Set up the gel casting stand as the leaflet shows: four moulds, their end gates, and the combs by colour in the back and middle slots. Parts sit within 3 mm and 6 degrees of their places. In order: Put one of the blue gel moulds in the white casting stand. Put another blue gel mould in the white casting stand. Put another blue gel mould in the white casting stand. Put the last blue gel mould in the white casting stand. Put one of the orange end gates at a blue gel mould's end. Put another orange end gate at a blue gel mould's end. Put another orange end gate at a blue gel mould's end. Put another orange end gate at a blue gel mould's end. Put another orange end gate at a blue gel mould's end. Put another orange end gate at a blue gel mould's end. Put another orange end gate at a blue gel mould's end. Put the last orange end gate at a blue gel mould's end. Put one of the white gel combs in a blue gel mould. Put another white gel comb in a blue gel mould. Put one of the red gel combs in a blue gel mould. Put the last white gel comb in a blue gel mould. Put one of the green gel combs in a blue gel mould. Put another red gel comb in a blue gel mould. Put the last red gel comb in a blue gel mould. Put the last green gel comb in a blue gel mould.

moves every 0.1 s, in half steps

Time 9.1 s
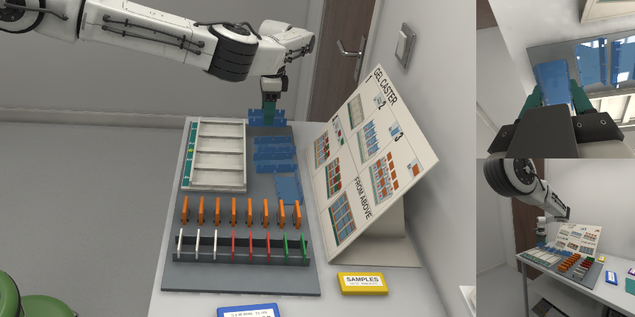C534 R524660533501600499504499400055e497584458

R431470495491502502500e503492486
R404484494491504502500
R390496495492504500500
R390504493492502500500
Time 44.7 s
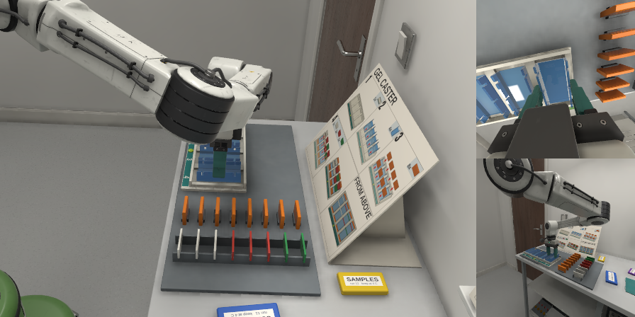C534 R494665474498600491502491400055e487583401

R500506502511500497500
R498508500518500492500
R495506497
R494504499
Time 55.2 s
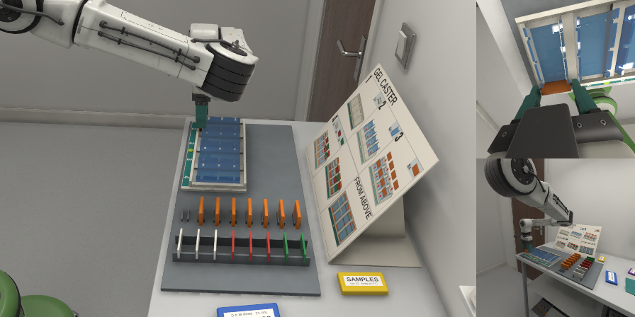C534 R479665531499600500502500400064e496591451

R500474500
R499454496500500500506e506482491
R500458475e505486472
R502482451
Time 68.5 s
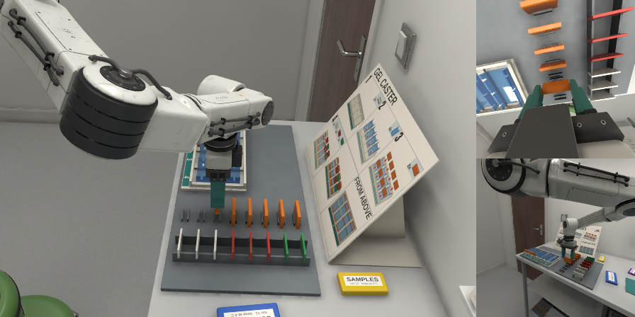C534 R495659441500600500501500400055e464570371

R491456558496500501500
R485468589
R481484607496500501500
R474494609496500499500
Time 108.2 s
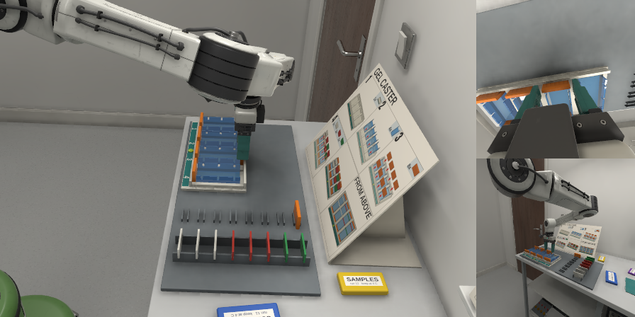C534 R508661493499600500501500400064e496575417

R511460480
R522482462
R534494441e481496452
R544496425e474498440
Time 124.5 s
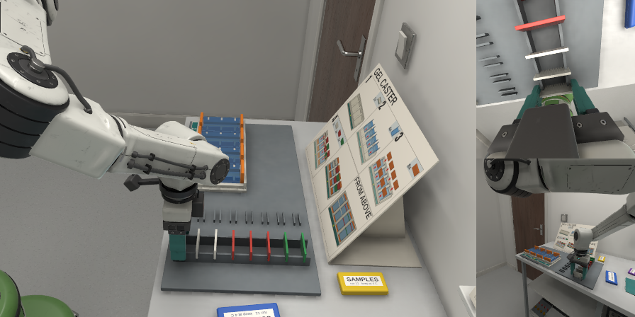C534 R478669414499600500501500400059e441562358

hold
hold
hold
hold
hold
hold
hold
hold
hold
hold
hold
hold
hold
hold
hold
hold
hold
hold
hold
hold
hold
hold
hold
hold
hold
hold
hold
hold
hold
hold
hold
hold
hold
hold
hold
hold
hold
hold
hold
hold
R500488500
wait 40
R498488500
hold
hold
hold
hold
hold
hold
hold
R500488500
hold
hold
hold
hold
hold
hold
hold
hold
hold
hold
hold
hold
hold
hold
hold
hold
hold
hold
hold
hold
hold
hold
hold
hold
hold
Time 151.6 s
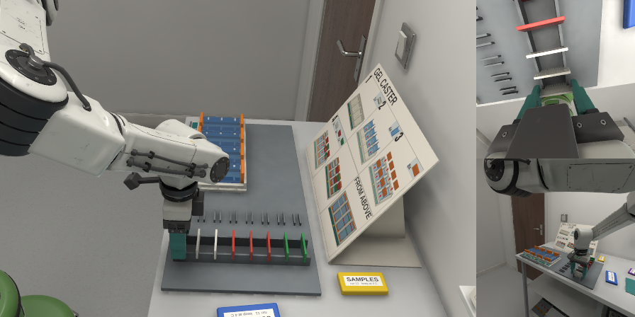C534 R478668414500600500501500400059e441561358

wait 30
R498488500
hold
hold
hold
hold
hold
hold
hold
hold
hold
hold
hold
hold
hold
hold
hold
hold
hold
hold
hold
hold
hold
hold
hold
hold
hold
hold
R500488500
hold
hold
hold
hold
hold
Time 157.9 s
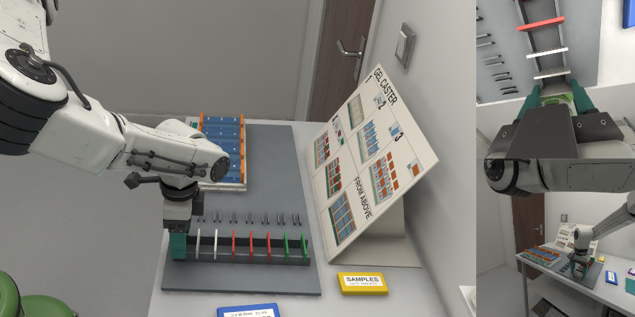C534 R478668414499600500501500400059e441561358

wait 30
R498488500
hold
hold
hold
hold
hold
hold
hold
hold
hold
hold
hold
hold
hold
hold
hold
hold
hold
hold
hold
hold
hold
hold
hold
hold
hold
R500488500
hold
hold
hold
hold
hold
hold
hold
hold
hold
hold
hold
hold
hold
hold
hold
hold
hold
hold
hold
hold
hold
hold
hold
hold
hold
hold
hold
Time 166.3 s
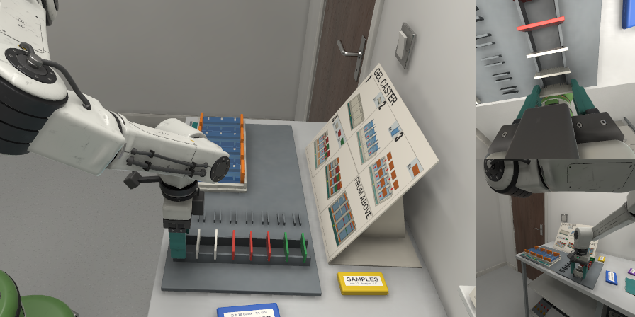C534 R478668414500600500501500400059e441561358

hold
hold
hold
R498488500
hold
hold
hold
hold
hold
hold
hold
hold
hold
hold
hold
hold
hold
hold
hold
hold
hold
hold
hold
hold
hold
hold
hold
hold
hold
R500488500
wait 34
R498488500
hold
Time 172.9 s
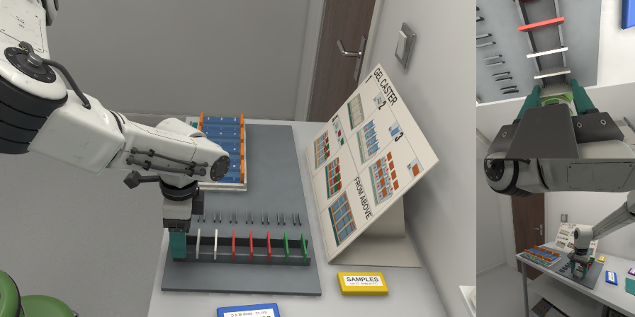C534 R478668414500600500501500400059e441560358

hold
hold
hold
hold
hold
hold
hold
hold
hold
hold
hold
hold
hold
hold
hold
hold
hold
hold
hold
hold
hold
hold
hold
R500488500
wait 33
R498488501
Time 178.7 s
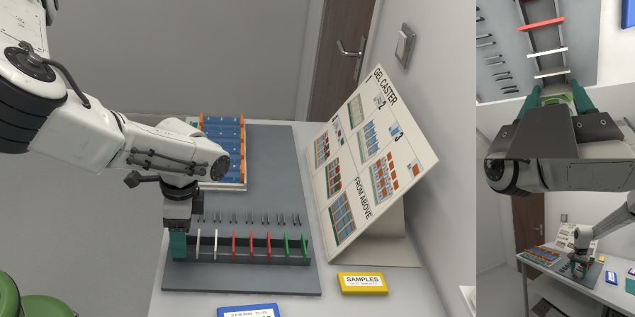C534 R478667414499600500501500400059e441560358

hold
hold
R500488500
hold
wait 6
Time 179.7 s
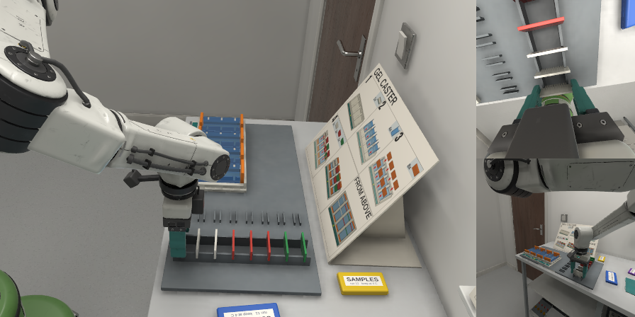C534 R478667414499600500501500400059e441560358

hold
hold
hold
hold
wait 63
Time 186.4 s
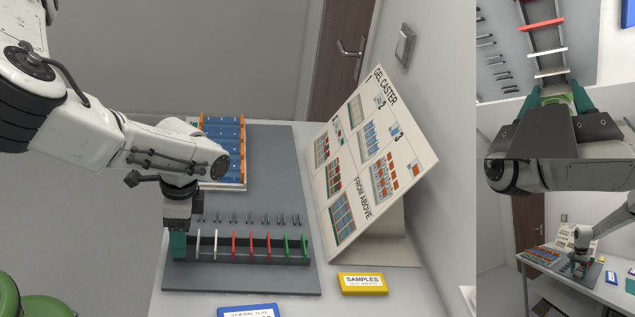C534 R478667414499600502502502400059e441560358

hold
R498490500494500499500
hold
hold
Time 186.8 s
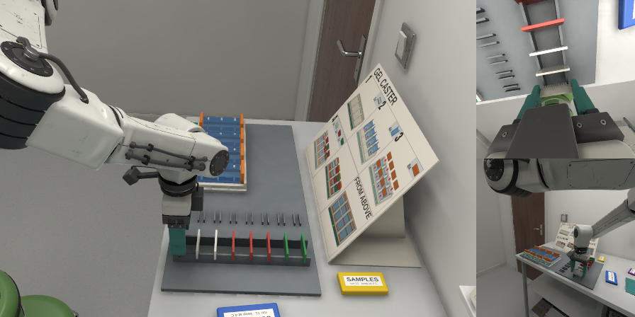C534 R478666414500600500502500400059e441559358

hold
R500468500
R500440502e488458497
R504438517
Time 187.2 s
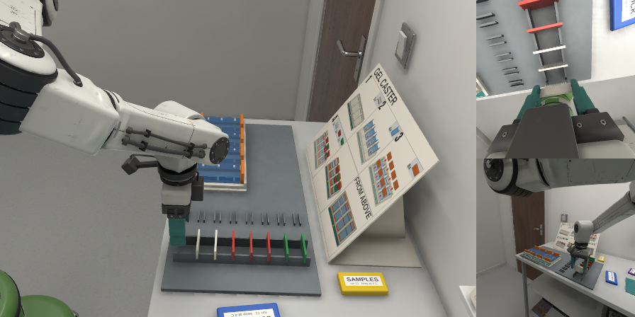C534 R478660414500600500501500400059e440554357

R507458537
R516476566
R520488590
R523496603
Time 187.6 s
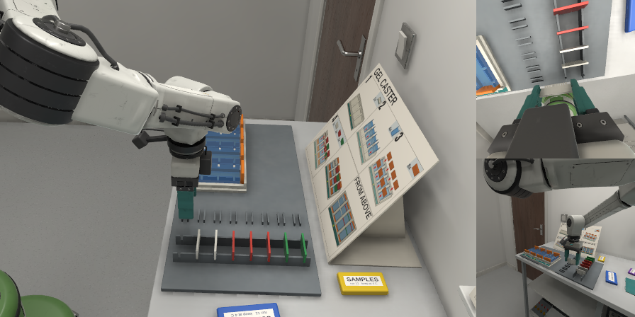C534 R481654426500600500501500400059e450554362

R523498605
R523500603e590540558
R523500603
R523500603
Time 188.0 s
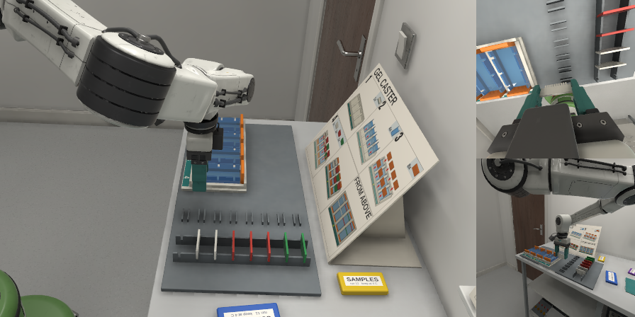C534 R485654448500600500501500400059e469561374

R523498605
R525498603
R523498603
R523498603e560528590
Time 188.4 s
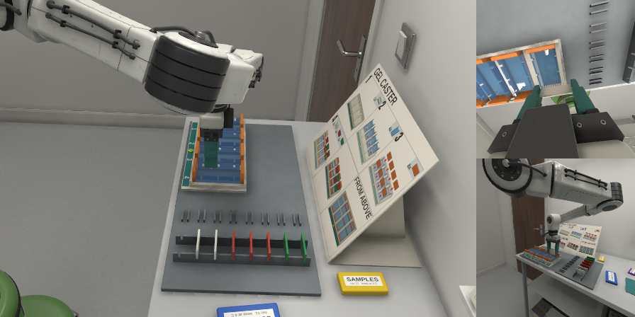C534 R490654472500600500501500400059e485566392

R523500603
R523500603
R523498603
R523498605
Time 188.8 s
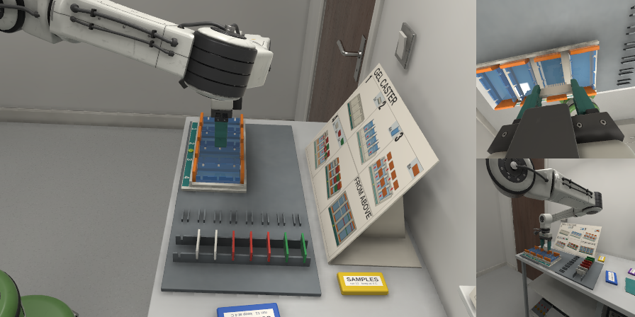C534 R495654494500600500501500400059e495571412

R523498605
R523500603
R523500603
R523500603
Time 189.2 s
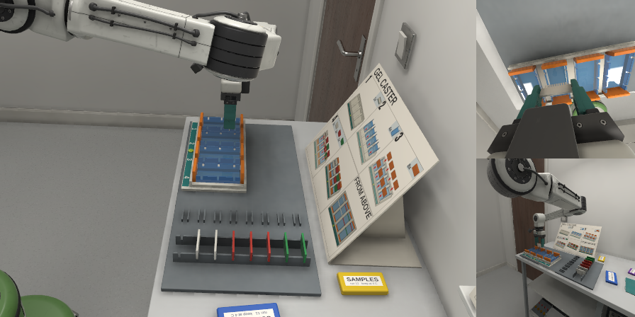C534 R499654515500600499501499400059e500573434

R522502599
R519512579
R512518557e495524552
R507514529e495518526
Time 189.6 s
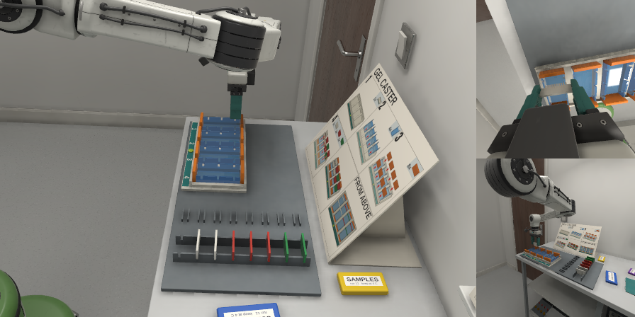C534 R502656531500600500501500400059e500576450

hold
hold
hold
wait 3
R498514501
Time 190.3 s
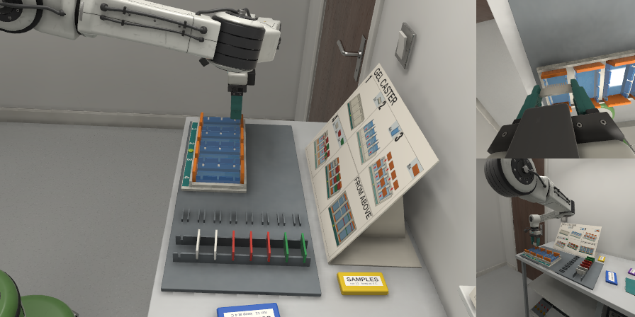C534 R503657531500600500501500400059e500577451

R498528501
R496534501
R498528500
R498518500
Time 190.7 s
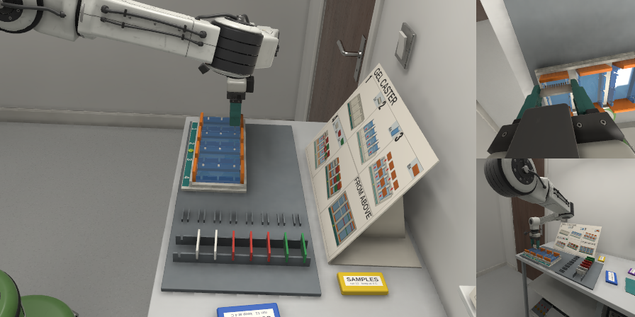C534 R502663531500600500501500400059e499580452

R500510500
R502506500
R502504500
R500506500
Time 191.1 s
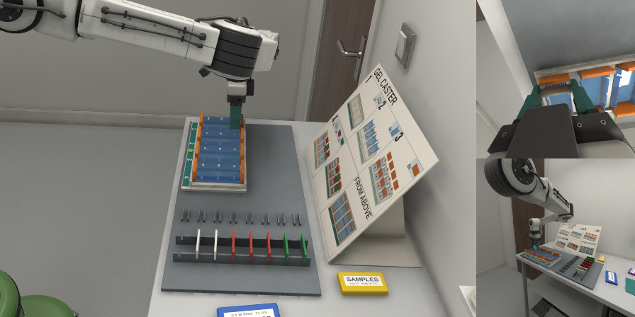C534 R502664531500600500501500400059e499581452

R500508500
R500508500
R500506500
R498504500
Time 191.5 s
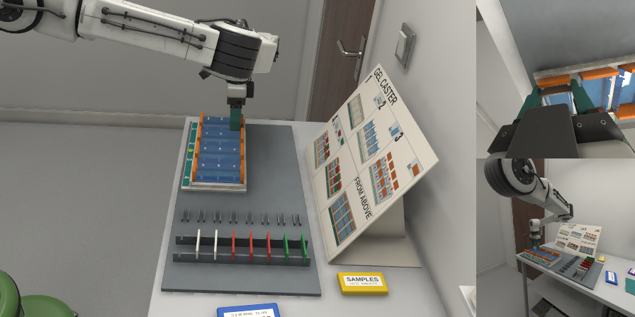C534 R502666531500600500501500400059e499582453

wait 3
R500500500500500500510
R500500500500500500507
hold
hold
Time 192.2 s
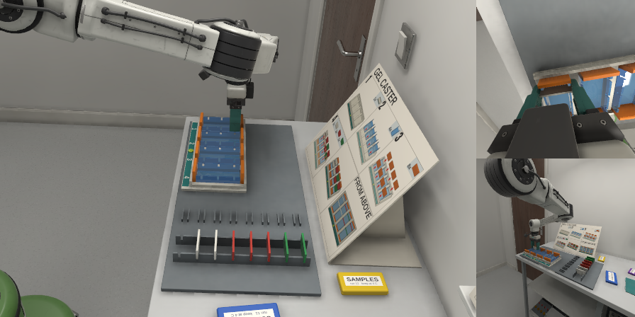C534 R502667531500600500501500400060e499582453

hold
hold
hold
hold
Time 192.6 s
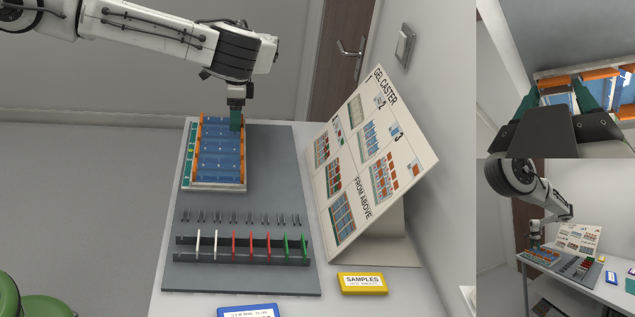C534 R502667531500600500501500400066e499582453

hold
hold
hold
R500462500
R499430496500500500506
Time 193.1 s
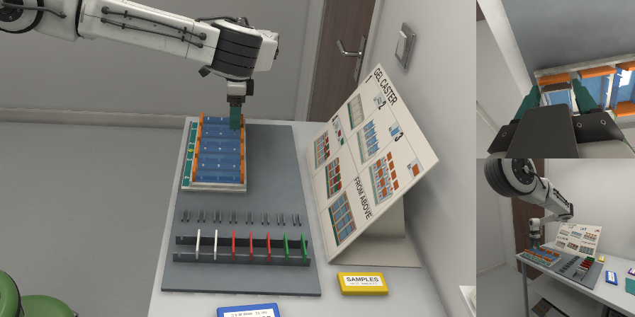C534 R502662531500600500502500400066e499581452

R498436477
R493468455
R488490427
R485496407
